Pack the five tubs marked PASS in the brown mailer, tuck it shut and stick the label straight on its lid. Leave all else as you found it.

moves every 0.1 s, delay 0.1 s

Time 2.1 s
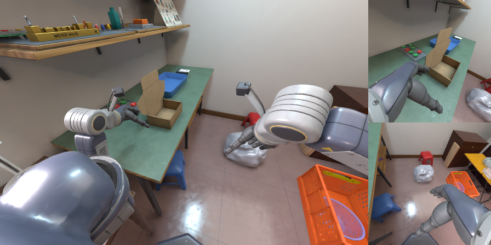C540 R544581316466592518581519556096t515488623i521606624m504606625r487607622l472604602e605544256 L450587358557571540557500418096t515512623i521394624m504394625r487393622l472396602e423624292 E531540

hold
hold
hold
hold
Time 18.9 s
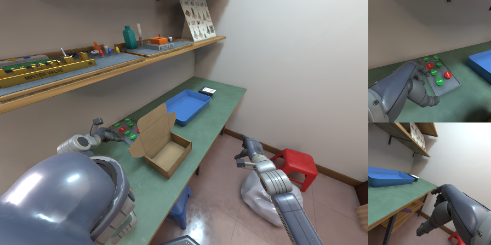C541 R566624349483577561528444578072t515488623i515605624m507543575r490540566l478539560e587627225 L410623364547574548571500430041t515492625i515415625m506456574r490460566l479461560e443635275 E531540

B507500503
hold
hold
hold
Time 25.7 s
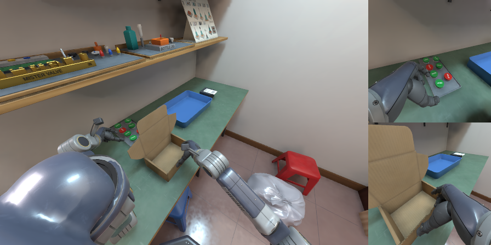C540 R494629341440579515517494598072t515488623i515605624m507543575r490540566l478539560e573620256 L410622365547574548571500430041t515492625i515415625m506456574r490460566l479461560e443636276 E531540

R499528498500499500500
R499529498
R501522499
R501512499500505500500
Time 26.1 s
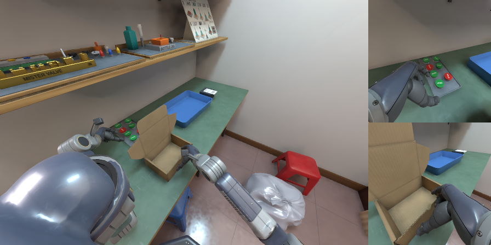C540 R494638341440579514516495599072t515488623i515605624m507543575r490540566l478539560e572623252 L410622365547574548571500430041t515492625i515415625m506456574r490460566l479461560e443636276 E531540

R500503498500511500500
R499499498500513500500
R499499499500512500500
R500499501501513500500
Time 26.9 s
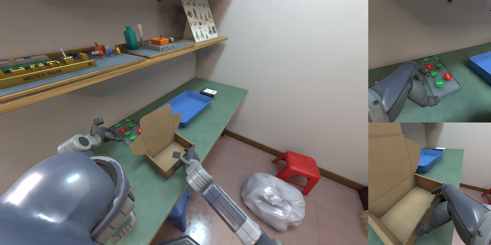C540 R495641343449579535551495586072t515487623i516605624m507543575r490540566l478539560e562626251 L410622365547574548571500430041t515492625i515415625m506456574r490460566l479461560e443636276 E531540

R502500505500515500500
R502500505500515500500
R502500505500515500500
R502499505500515500500
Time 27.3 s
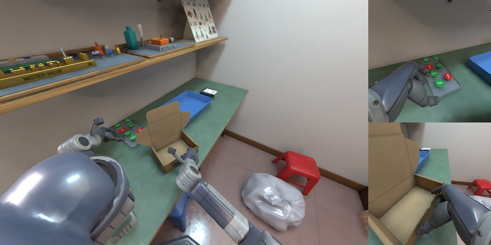C540 R496641346458579546569495572072t515487623i516605624m507543575r490540566l478539560e556624256 L410622365547574548571500430041t515492625i515415625m506456574r490460566l479461560e443636276 E531540

R502500505500514500500t501501500
R502500506500514500500
R501500505500513500500i499500499
R501499502500502500500
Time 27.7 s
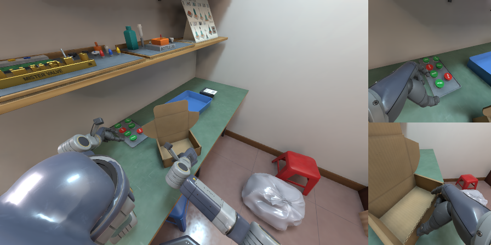C540 R497641349468579553582495558072t515487623i516606624m507543575r490540566l478539560e551622259 L410622365547574548571500430041t515492625i515415625m506456574r490460566l479461560e443636276 E531540

R502497500500491500500t501501501
R502487499500489500500i500501500e514500499
R501476498500492500500t499500500e510496504
R500473499500494500500t499500500e506495506
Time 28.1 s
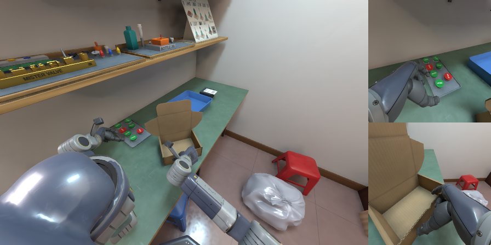C540 R497638350465579550578495563071t516488623i515606623m507543575r490540566l478539560e553621260 L410622365547574548571500430041t515492625i515415625m506456574r490460566l479461560e443636276 E531540

R500476499500495500500e504495506
R501484499
R501492499500499500500
R500496499
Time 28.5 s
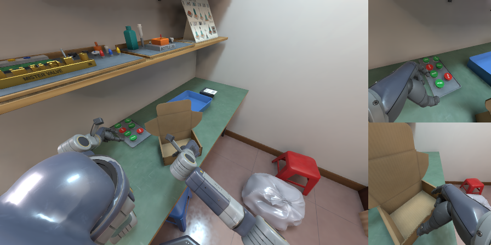C540 R497629350462579548574495567072t515488623i515606623m507543575r490540566l478539560e555619262 L410622365547574548571500430041t515492625i515415625m506456574r490460566l479461560e443636276 E531540

hold
hold
hold
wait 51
R518494499500492502500t500509501i500488502 L491503514500492500500
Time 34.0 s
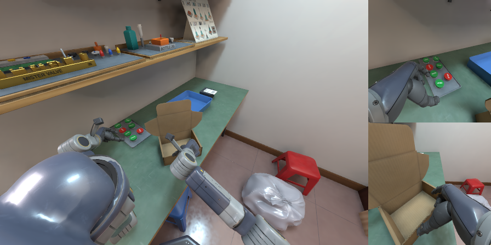C540 R497629350462579548574495568071t515488623i515606623m507543575r490540566l478539560e555619262 L410622365547574548571500430041t515492625i515415625m506456574r490460566l479461560e443636276 E531540

R535489500500484503500t500516501i500481502 L481507530501485500500
R542488500500482503500t500515501i500483502 L479507535501483500500
R541488500500482502500t500512500i500494500 L479507535501482500500
R540487500501482502500t500506500i500496500e531499487 L477508535501481500500
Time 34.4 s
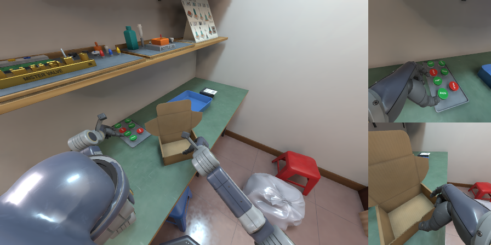C540 R510625350449578537557498582048t515503624i515588626m507543575r490540566l478539560e568623254 L402625378536574557584500446041t515492625i515415625m506456574r490460566l479461560e440634282 E531540

R539487500501482503500t500505500i500495500m500500499e531495490 L477508536501481500500
R539487500500482503500t501513500i501485500m500500497r500500498l501500498 L478507536501481500500
R539487500500482502500t500504500i500496500m500500499r500500499l501500500 L478507536501481500500
R539488500500482502500t500498500i500503500m500500501 L478508536501481500500
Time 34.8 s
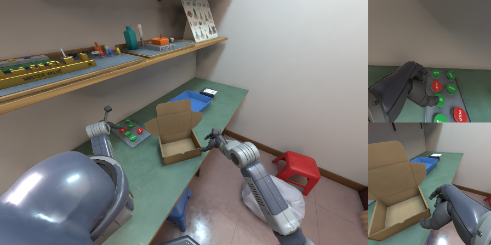C540 R528619350438575522533499594033t515513625i515579626m507543573r490540566l479539559e581620251 L391629394519573565596500472041t515492625i515415625m506456574r490460566l479461560e437630292 E531540

R539488500500482503500r500500501l500500501 L478508536501482501500e492483531
R538488500500482503500 L478507536501482501500e492479533
R537487500500482502500 L479506533501482500500e494476535
R536487500500483502500 L488503520501489500500e497483523
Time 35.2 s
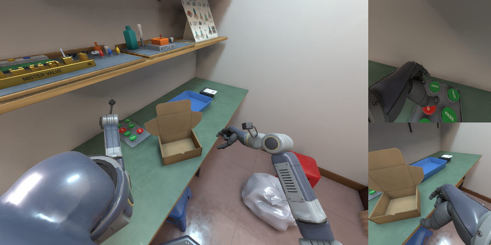C540 R545614350432573504506500600041t515508625i515585626m507543575r490540566l479539560e590612253 L380633411501573569600500498041t515492625i515415625m506456574r490460566l479461560e433621307 E531540

R532489499500484503500 L496500505
R520492498500489502500
R508496498
R502498499500499500500
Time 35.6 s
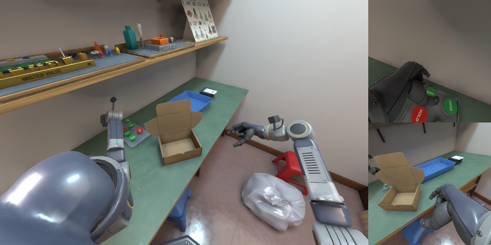C540 R556610350430570491487500599041t515508624i515585626m507543575r490540566l479539560e593605257 L378634414497572569600500505041t515492625i515415625m506456574r490460566l479461560e433619308 E531540

hold
hold
R500500498
L501500499500499500500
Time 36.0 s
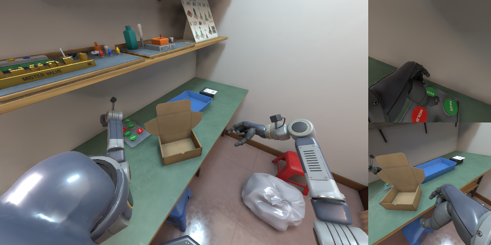C540 R556610350430570490486500599041t515508624i515585626m507543575r490540566l479539560e593605258 L378634414497572569600500505041t515492625i515415625m506456574r490460566l479461560e433619308 E531540

L501512501500496500500
L501525503501494500500
R500500499 L501530503501494500500
L501529502500495500500t499497500i500503500
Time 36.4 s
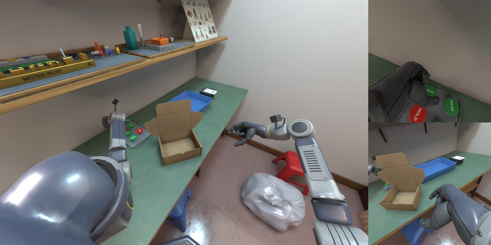C540 R556610350430570490486500599041t515508624i515585626m507543575r490540566l479539560e593605257 L378642415492572569599500511041t515492625i515415625m506456574r490460566l479461560e435619309 E531540

L501522500t500497500i501504500
L501514499t500492500i501509500m500500498r500500498l500500498
L500506498t500500499i500502500m500501500r499500500l501500500
Lt500494500i500506500m500500499r500500499l500500499
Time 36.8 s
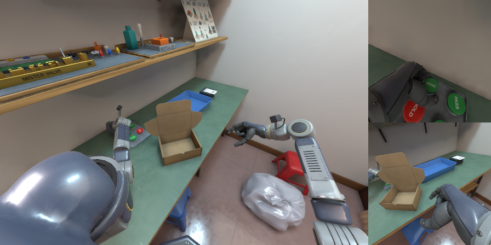C540 R556610350430570490486500599041t515508624i515585626m507543575r490540566l479539560e593605257 L378651416490572569599500514034t515487625i516421625m506456573r490460565l479461559e436619310 E531540

Lt500502500i500496500m500500501r500500501l500500501
Lt500496500i500505500
Lt500496500i500504500
Li500505500
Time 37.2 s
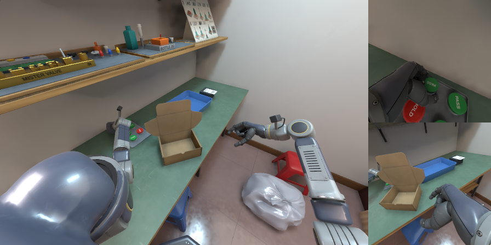C540 R556610350430570490486500599041t515508624i515585626m507543575r490540566l479539560e593605257 L378651416490572569599500514029t515484624i515424625m506456574r490460566l478461559e436619310 E531540

Lt500495500i500503500
Lt500497500i500503500
Lt501492499i501509499m500500498r500500498l501500498
Lt501487498i501514498m500500497r500500497
Lt501486497i501514497m500500497l501500497
Lt501485497i502516497m500500497r500500497
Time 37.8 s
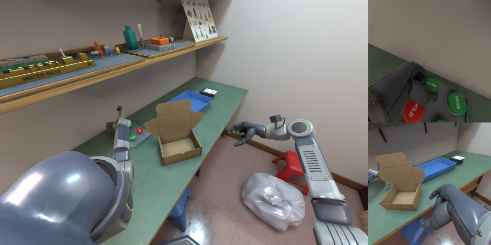C540 R556610350430570490486500599041t515508624i515585626m507543575r490540566l479539560e593605257 L378651416490572569599500514026t515482624i515427625m506456571r490460563l479461557e436619310 E531540

Lt501485497m500500497r500500497l501500498
Li502515497m500500497l500500498
Lm500500497r500500497l500500498
hold
L500489498m500500497r500499497l500499498
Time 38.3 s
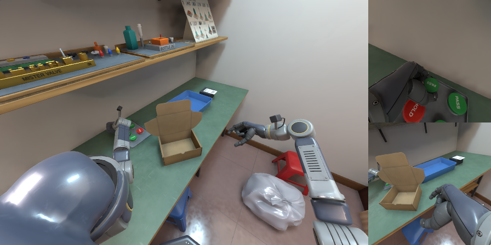C540 R556610350430570490486500599041t515508624i515585626m507543575r490540566l479539560e593605257 L378651416490572569599500514025t515482624i516427625m506456567r490460560l479461555e436619310 E531540

L500473499
L504464495500501500500m500500497r500499498l500499498
L511466489500503500500
L521474480499506501500m500499498r499499498l500499498
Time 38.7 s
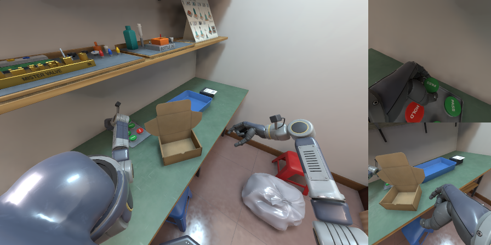C540 R556610350430570490486500599041t515508624i515585626m507543575r490540566l479539560e593605257 L380640414491572569599500513025t515482624i516427625m506456564r490459558l479459552e436620309 E531540

L533483470498509501500e509521473
L541489463497511501500e512523466
L544491460497511501500e515522465
L544491460497512501500
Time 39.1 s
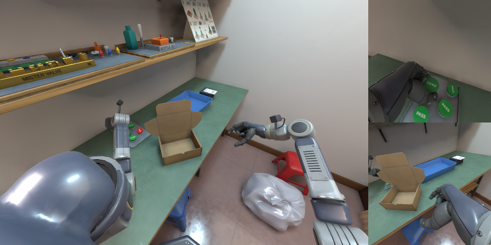C540 R556610350430570490486500599041t515508624i515585626m507543575r490540566l479539560e593605257 L395633401499574567600502499026t515482624i516427625m506455563r490458556l478459551e442630295 E531540

L545491460497513501500
L545491460497512501500
L545492460497512501500
L545492461497512501500
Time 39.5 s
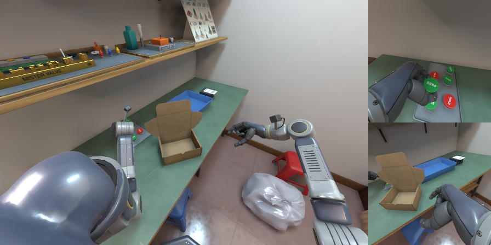C540 R556610350430570490486500599041t515508624i515585626m507543575r490540566l479539560e593605258 L415629383509577563598503481026t515482624i516427625m506455563r490458556l478459551e450636280 E531540

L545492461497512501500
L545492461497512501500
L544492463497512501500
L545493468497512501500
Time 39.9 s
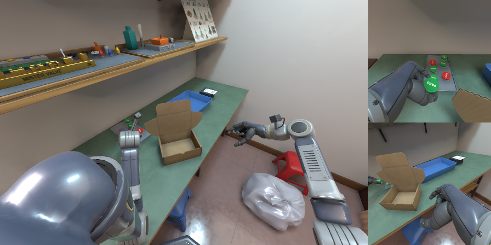C540 R556610350430570490486500599041t515508624i515585626m507543575r490540566l479539560e593605258 L435626366519580557593504464026t515482624i516427625m506455563r490458556l478459551e458638267 E531540

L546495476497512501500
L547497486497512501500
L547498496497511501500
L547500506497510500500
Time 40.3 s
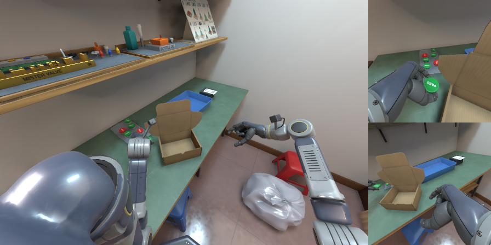C540 R556610350430570490486500599041t515508624i515585626m507543575r490540566l479539560e593605258 L453624358526582551586504450026t515482624i516427625m506455563r490458556l478459551e460638262 E531540

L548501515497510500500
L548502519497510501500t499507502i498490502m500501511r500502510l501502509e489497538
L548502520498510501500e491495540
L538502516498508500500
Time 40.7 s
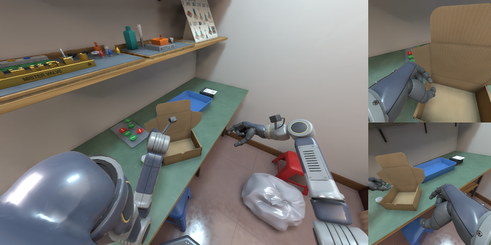C540 R556610350430570490486500599041t515508624i515585626m507543575r490540566l479539560e593605258 L475624363531585542578503437007t516469622i517439623m506456565r490459557l478459552e456638274 E531540

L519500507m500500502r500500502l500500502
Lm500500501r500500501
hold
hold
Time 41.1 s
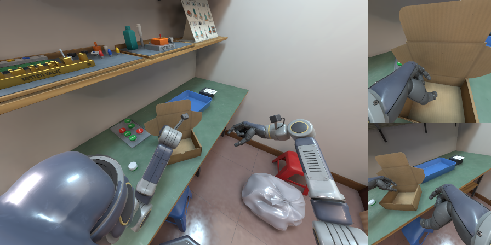C540 R556610350430570490486500599041t515508624i515585626m507543575r490540566l479539560e593605258 L485625368534586538573501432022t515479625i515428625m506457573r490460566l479461560e454636283 E531540

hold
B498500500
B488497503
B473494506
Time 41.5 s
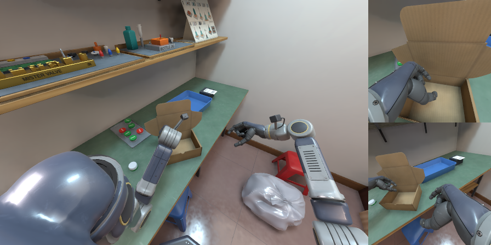C541 R556610350430570490486500599041t515508624i515585626m507543575r490540566l479539560e592605256 L485625367534586538573501432022t515479625i515427625m506457574r490460566l479461560e454636281 E531540

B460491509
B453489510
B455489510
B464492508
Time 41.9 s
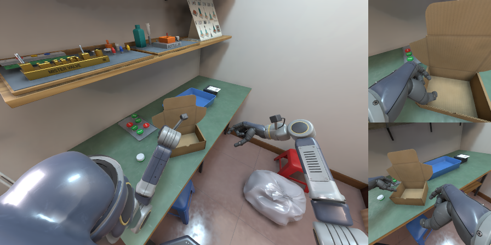C540 R556609350430571490486500599041t515508624i515585626m507543575r490540566l479539560e592605256 L485624367535585539573501432022t515479625i515427625m506457574r490460566l479461560e454636280 E531540

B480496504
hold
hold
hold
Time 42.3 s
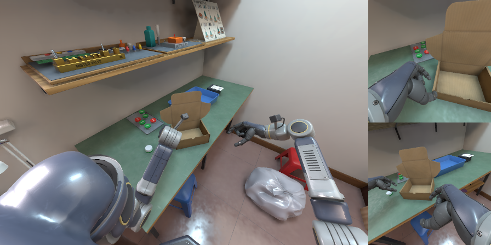C540 R557610351430571491486500599041t515508624i515585626m507543575r490540566l479539560e593605260 L485625369534585539573502432022t515479625i515427625m506457574r490460566l479461560e455636285 E531540

hold
hold
hold
hold
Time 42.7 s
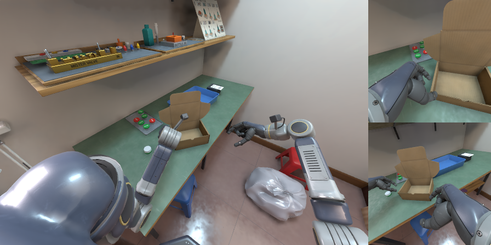C540 R556610350430570490486500599041t515508624i515585626m507543575r490540566l479539560e593605258 L485625368534586539573501432022t515479625i515427625m506457574r490460566l479461560e454636283 E531540

hold
L501500500
hold
L490503498501501498500t500507500i500493500
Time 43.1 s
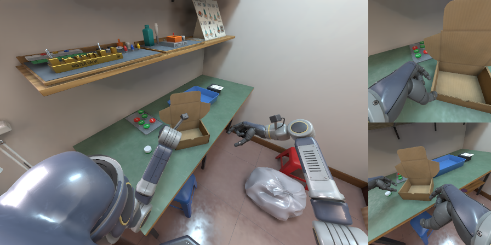C540 R556610350430570490486500599041t515508624i515585626m507543575r490540566l479539560e592605257 L485625368534586538573501432022t515479625i515427625m506457574r490460566l479461560e454636282 E531540

L470511498504504495500t500513500i500487500
L456516497507506492500
L451517496508506491500
L451517497507506491500
